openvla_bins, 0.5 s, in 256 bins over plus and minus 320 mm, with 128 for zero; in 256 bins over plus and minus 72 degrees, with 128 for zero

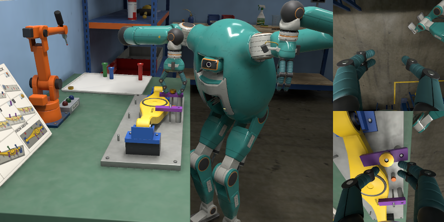R 28 -90 1499, -4 96 29, 99 8 -12, 41, tips 0 -29 145, 12 29 146, -12 28 147. L 391 -94 1155, -3 93 35, 15 -34 93, 59, tips 0 39 145, 12 -38 147, -12 -38 147. Base. Camera 1330, 3 -94 -34

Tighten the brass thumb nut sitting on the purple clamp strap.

128 126 127 128 128 128 75 128 130 128 128 130 129 128 127 128 128 128 128 128 128 128 122 128 128 128 128 128 128 128 128 128 128 128 128
